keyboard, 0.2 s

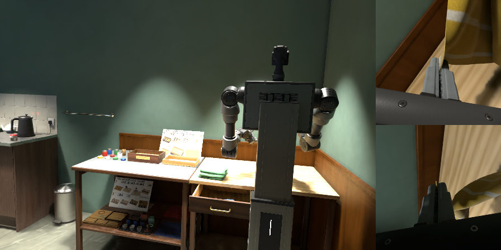R 758 199 2022, 4 67 74, 16 73 -67, 2. L 568 345 2078, 69 34 64, 26 71 -65, 2. Base. Camera 1423, 0 12 99, 100 -3 0

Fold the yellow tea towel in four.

R> d3 f3 w7 k1 e5 j5 L> a6 r12 w9 i3 q1 j4 x2
